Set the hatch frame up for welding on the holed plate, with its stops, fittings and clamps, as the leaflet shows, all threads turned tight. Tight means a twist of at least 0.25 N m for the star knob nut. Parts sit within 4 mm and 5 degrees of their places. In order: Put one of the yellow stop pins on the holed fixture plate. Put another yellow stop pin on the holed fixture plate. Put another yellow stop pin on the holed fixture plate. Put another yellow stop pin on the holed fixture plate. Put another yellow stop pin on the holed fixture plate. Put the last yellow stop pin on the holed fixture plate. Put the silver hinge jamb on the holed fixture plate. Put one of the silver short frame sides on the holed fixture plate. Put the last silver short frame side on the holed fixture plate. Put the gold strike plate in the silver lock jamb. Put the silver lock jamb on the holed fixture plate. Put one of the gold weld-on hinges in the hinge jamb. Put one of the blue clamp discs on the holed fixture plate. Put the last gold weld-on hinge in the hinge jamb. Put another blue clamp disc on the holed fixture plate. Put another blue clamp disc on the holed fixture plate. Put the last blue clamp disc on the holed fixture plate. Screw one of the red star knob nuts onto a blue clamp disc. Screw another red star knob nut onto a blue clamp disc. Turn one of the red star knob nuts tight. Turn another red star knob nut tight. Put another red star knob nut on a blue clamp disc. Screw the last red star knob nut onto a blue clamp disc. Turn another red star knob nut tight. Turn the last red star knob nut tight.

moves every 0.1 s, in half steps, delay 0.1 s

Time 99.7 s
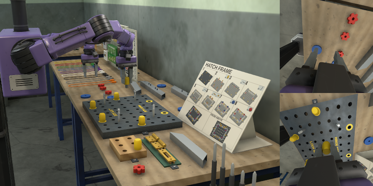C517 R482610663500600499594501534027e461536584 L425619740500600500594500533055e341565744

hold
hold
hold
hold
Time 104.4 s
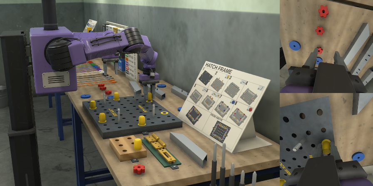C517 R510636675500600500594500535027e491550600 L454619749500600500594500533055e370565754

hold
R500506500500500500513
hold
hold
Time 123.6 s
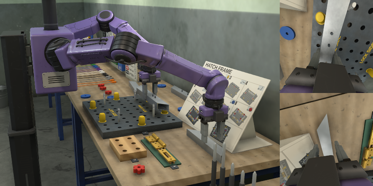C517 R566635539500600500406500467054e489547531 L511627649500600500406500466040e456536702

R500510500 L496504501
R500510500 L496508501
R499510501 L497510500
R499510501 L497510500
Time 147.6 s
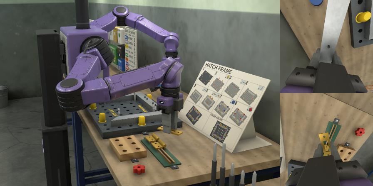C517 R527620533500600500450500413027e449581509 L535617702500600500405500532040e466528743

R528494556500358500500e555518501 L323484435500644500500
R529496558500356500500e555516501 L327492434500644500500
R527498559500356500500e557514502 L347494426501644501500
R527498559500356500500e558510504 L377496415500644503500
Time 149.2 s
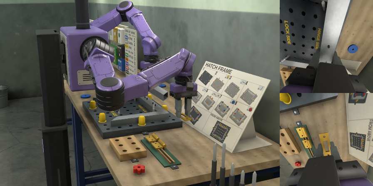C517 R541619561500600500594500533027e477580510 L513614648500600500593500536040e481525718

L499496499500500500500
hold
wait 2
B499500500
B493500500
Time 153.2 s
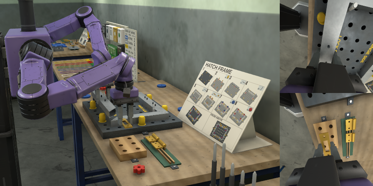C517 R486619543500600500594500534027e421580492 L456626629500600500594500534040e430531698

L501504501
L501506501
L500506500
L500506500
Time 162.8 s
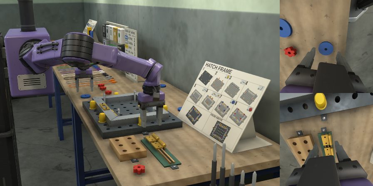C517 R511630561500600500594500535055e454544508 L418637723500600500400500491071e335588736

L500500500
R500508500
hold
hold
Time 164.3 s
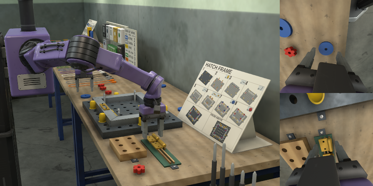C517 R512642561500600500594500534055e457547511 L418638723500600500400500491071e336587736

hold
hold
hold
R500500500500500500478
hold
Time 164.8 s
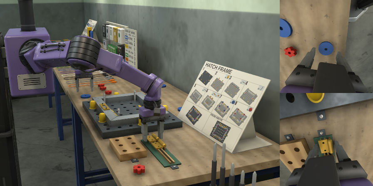C517 R512643561500600500594500534055e458547511 L418638723500600500400500491071e336587736

hold
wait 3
R499484501
R500462506
R500426524
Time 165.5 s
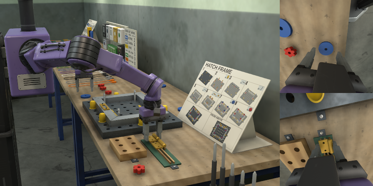C517 R512642561500600500594500534042e457547511 L418638723500600500400500491071e336587736

R504396551e498464510
R505384591
R508390626500500500500
R511420656
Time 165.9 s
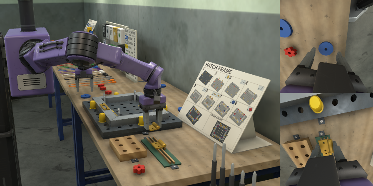C517 R512628569500600500594500534042e459540515 L418637723500600500400500491071e336588736

R512452675e563456627
R511478683e564474643
R510492687e558490651
R511498689e549502656
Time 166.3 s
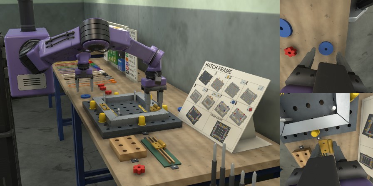C517 R514620591500600499594500534042e466535529 L418637723500600500400500491071e336587736

R511500689e539512660
R510500679e527520655
R509504663e516528644
R506516628
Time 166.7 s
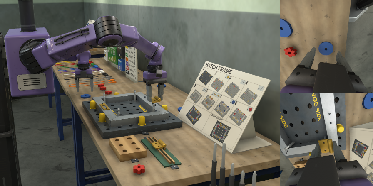C517 R516619619500600499594501534042e473535553 L418637723500600500400500491071e336587736

R505530591
R504540551
R503544524
R504534507
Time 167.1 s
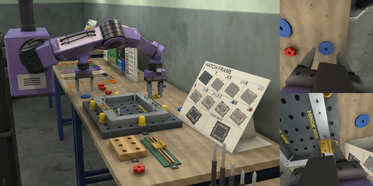C517 R517623636500600500594500534042e474540569 L418638723500600500400500491071e336587736

hold
hold
hold
hold
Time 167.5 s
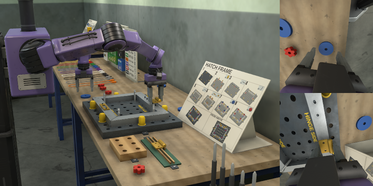C517 R517627637500600500594500534042e474543571 L418638723500600500400500491071e336587736

hold
R500502500500498500500
R500504500
R500508500
R500510500
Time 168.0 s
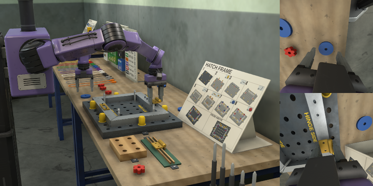C517 R517628637500600500594500535042e474543571 L418638723500600500400500491071e336587736

R499514499
R499516499
R499516499
R500514500
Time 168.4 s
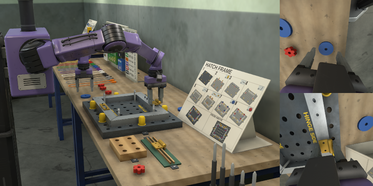C517 R517630637500600500594500535042e475544571 L418638723500600500400500491071e336587736

R500510500
R500506500500500500515
hold
hold
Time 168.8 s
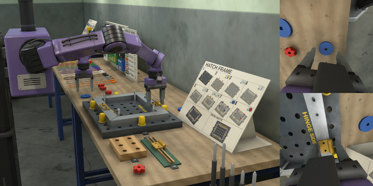C517 R517631637500600500594500535057e475545571 L418638723500600500400500491071e336587736

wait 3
R500486500
R500468497
R501446486
R501432466e496462457
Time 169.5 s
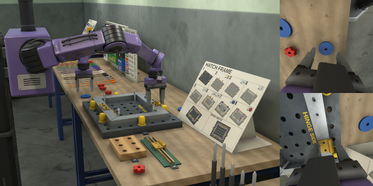C517 R517629637500600500594500535057e474543571 L418638723500600500400500491071e336587736

R500440432e496460428
R500458400e495464401
R501478368e489470376
R500490347e483478363
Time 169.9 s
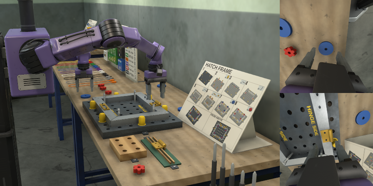C517 R517621627501600500594499535057e474537558 L418638723500600500400500491071e336587736

R501498333e474488357
R500500329e466496357
R500502326e457504360
R498502327e449510365
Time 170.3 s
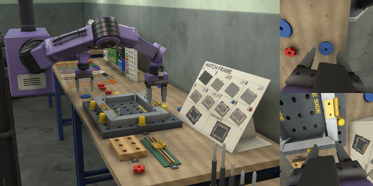C517 R518620602501600501594499535057e469536536 L418638723500600500400500491071e336587736

R498502324e441520369
R498502324499498501500
R500502326
R500504329
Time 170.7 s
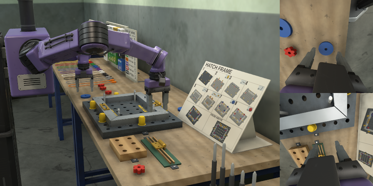C517 R517620576501600501594499535057e460539517 L418638723500600500400500491071e336587736

R500512342
R498526360
R500552394
R500572426e481540474
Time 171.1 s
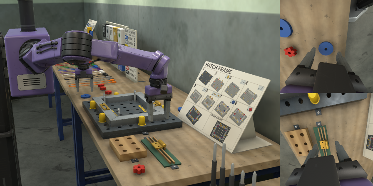C517 R517622553500600501593499536057e451545505 L418637723500600500400500491071e336587736

R500576459
R499564479
R500540492
hold
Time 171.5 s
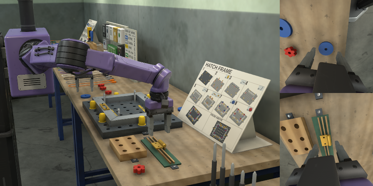C517 R517632546500600500593500536057e451549504 L418637723500600500400500491071e336587736

R500508500
hold
hold
hold
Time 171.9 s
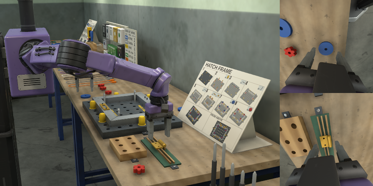C517 R517634546500600500593500536057e451549504 L418637723500600500400500491071e336587736

hold
R499508499 L500508500
R499518499 L500518500
R499532499500502500500 L501532501
R500544500 L503542500
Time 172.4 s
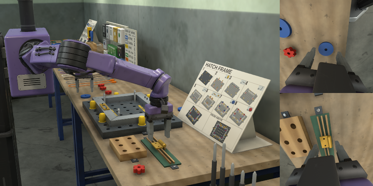C517 R517636545500600500593500536057e451549504 L418639723500600500400500491071e336588736

R500544500500504500500 L503544500
R500536500 L501538501
R500522500
L500512500
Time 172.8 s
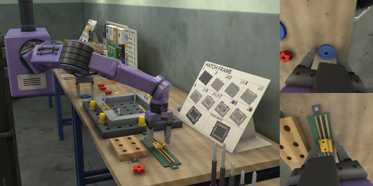C517 R517642545500600500594500534057e453550506 L419646723500600500400500491071e336590735

hold
hold
hold
R500500500500500500476 L500500500500500500475
hold
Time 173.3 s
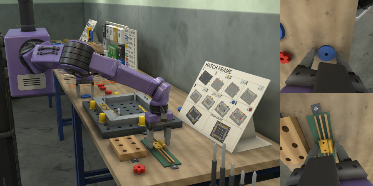C517 R517643545500600500594500534057e453550506 L419646723500600500400500491071e336590735

hold
hold
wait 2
R500484500 L500492500
R500464506 L500482500
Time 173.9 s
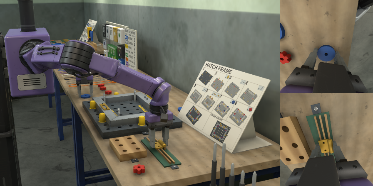C517 R517643545500600500594500534042e453550506 L419646723500600500400500491057e336590735

R498428524 L503462497
R495398548 L510444493
R491384587e508458517 L522424485
R488390617e524450538 L535416479
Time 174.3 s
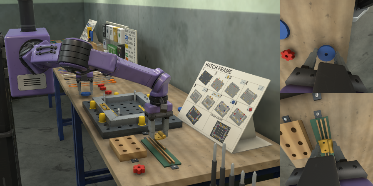C517 R517632549500600500594500534042e452548505 L420641722500600500400500491057e336588736

R488422620 L541424476
R490456604 L541438476e554448540
R492480586 L539452477500502500500e555408545
R493490575 L532458481500500500500e553338546
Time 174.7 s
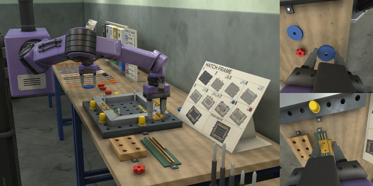C517 R516621566500600499594500534042e456541511 L425630719500600500400500491057e344582742

R492494573 L532460484500498500500e557296538
R492496597 L543456476e577284519
R488498631 L564454460e603310500
R488496661 L577460448
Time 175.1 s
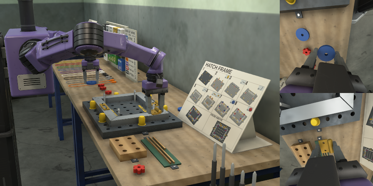C517 R514620579500600500594500534042e461537519 L430623717500600501400500490057e352557748

R485500678e552482627 L576472449
R484500683 L560484458
R482498686 L539492472
R480498687 L522496482
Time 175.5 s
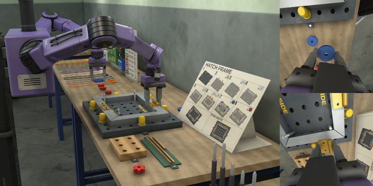C517 R513620608500600499594501534042e471534543 L442619709499600501400499491057e371536745

R482498686e520514654
R482498686e510524655 L504498496499500499500
R483498685e498536657
R485498678e487544654
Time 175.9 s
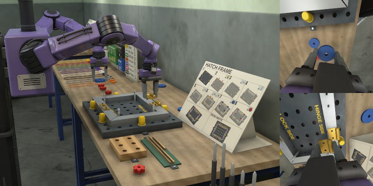C517 R510620633500600499594501534042e473535561 L443619708500600500400500491057e373536745

R484500665
R486510635
R489526600
R495538562
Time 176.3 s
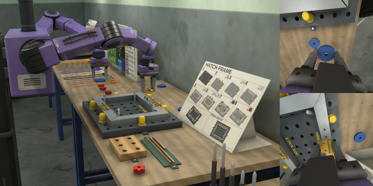C517 R508621659499600499594501534042e470544588 L443619708500600500400500491057e373536745

R499542531
R502534511
R501520501
hold
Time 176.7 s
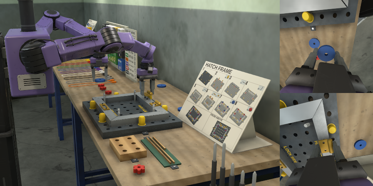C517 R508626663500600500594500534042e468548592 L443619708500600500400500491057e373536745

hold
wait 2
R501500499
R500502497
R500506497
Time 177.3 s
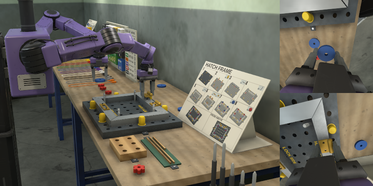C517 R508627663500600500594500534042e468549592 L443619708500600500400500491057e373536745

R499510499
R499512499
R500514500
R500514500
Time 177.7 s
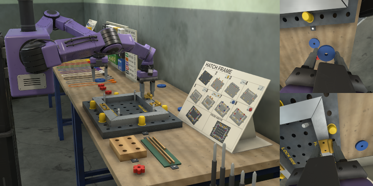C517 R508629663500600500594500534042e468550592 L443619708500600500400500491057e373536745

R500514500
R500510500
R500508500501500499515
hold
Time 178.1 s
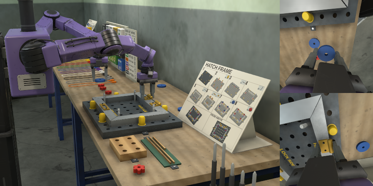C517 R508631663500600500594500534042e468551593 L443619708500600500400500491057e373536745

hold
hold
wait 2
R499482499 L499494490
R497464494 L500488476
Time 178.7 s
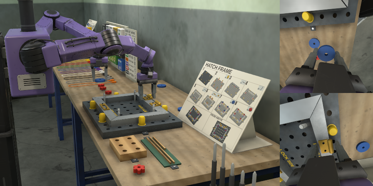C517 R508631663500600500594499534057e469551593 L443619708500600500400500491057e373536745

R495430477500506500500 L499482452
R490402454500514500500e511424441 L499480428
R486382417500528500500 L498484401
R479380383500540500503 L499490378
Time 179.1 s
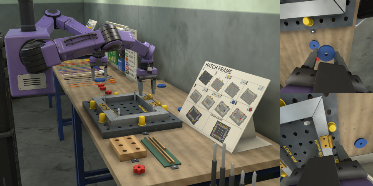C517 R507624661501600500595499532057e469544589 L443617703500600500400500491057e375534744

R473402353499548501500 L500494364
R467430335500554503500e483402344 L499498354
R464460326500558503500e475424341 L499498351
R463482322500560503504e467442340 L499500351
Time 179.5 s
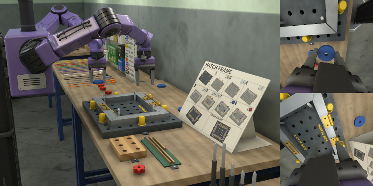C517 R504608642501600500599498511060e469527569 L443616685500600501400500491057e388528739

R463494322500562503500e458454346 L497498350
R462500320500562503500e448466349 L497500350
R463500322500562503500e438478350 L497498350
R462502320499560501505e428490351 L497500350
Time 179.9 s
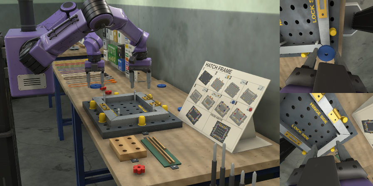C517 R499605612501600501597499475064e461518539 L443616660500600501400500491057e409524724

R463502322499560501500e419504354 L497498350
R463502322499560501500e409516355 L499498351
R463502322499560501500e401532357 L499498351
R463502327500560503503e396560359 L498500357
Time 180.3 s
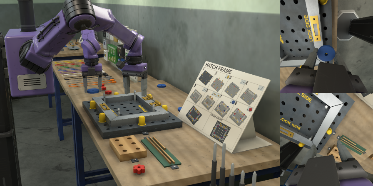C517 R494605584501600501584499446069e447519516 L442616637500600501400500491057e422524707

R466504357498550504500e416624359 L498504380
R470504388498540504500e440694373 L498508407
R478504414497530503500 L501510431
R487504427497526500500 L502514446
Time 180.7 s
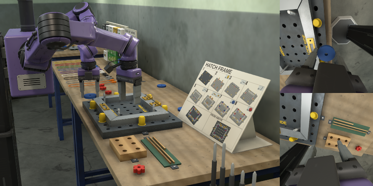C517 R489605564500600501569501428072e437533500 L442617621500600500400500491057e428526696

R493504436497522500500e467692470 L500516456
R494504446497518500500e471628489 L500516465
R494504462497512500500e476566495 L498510477
Re487528498
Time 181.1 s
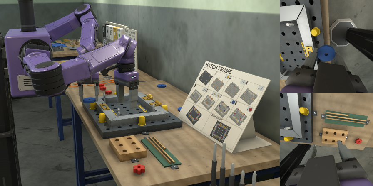C517 R487605554500600501560501420072e431568492 L442619613500600500400500491057e431528688

L500502497
R499500499
hold
hold
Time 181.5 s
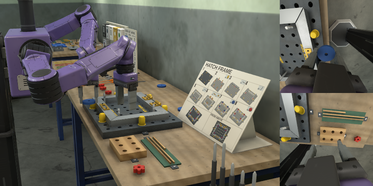C517 R487606552500600500558500418072e431569492 L442620612500600500400500491057e432529687

hold
B502500500
B510500500
B524500500
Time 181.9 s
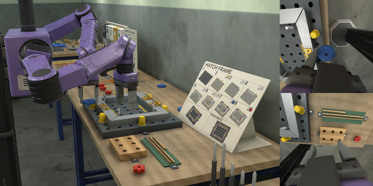C517 R487605552500600500558500418072e432569492 L443620612500600500400500491057e433529687

L504500502 B538500500
B550500500
B559500500
B564500500
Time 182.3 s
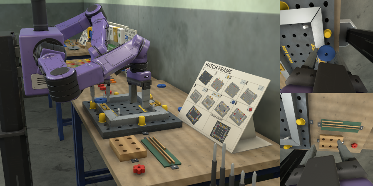C517 R506606558500600500558500418072e450569498 L461620618500600500400500491057e451529693

B566500500
B564500500
B559500500
B550500500
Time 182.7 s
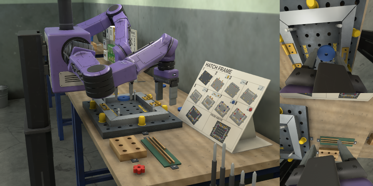C517 R531606566500600500558500418072e474569506 L486620626500600500400500491057e475529701

B539500500
B525500500
B511500500
hold
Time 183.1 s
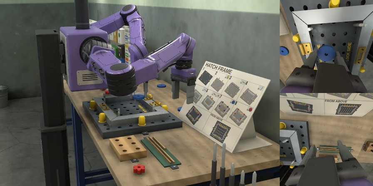C517 R542606570500600500558500418072e485569509 L497620630499600500400499491057e486529705

hold
hold
hold
hold
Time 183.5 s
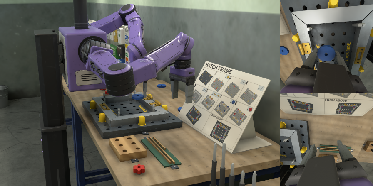C517 R541605570500600500558500418072e485569510 L496620629500600500400500491057e486529705

R514492501500502500500 L510494493
R530484500500506500500 L522488482
R565480500500514500500e538390511 L545484464
R602482501500520500500e557360532 L570486449
